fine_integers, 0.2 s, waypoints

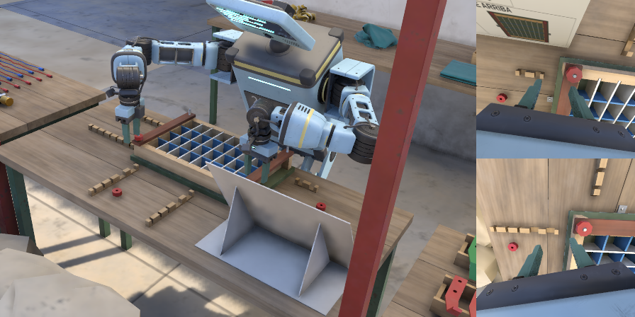R 541 -296 116, 0 0 -100, -96 -27 0, 54. L 461 154 105, 0 0 -100, -9 -100 0, 54. Base. Camera 1617 846 960, -72 -47 -51, -58 82 5
54150,-29612,11591,-25000,18968,35,5366,46077,15365,10503,-31343,1415,34,5366,0,0,0

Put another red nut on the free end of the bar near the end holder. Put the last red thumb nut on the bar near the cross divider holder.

59288,-27050,11692,-27358,15440,-87,5366,44185,18057,10503,-31155,-3090,123,5366,12,-7,1
